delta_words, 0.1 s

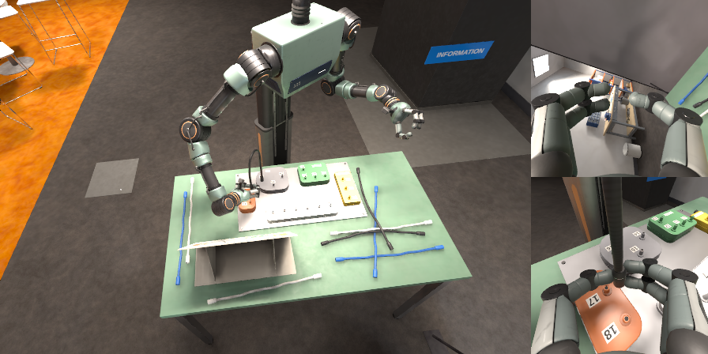R -103 1072 795, 45 48 76, 88 -8 -47, 10, tips 0 -14 128, 12 12 131, -12 13 131. L 529 767 804, 21 2 -98, -30 95 -5, 23, tips 0 20 129, 12 -19 131, -12 -20 131. Base. Camera 1188, -3 78 62, 100 4 0

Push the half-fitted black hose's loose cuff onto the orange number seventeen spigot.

R left 14 up 4 away 10 tipaway 3 cw 4 tipleft 1 close 10t500512494i500487493m500486492 L right 0 tipaway 0 open 1t500500500i500500500m500500500 B500500500
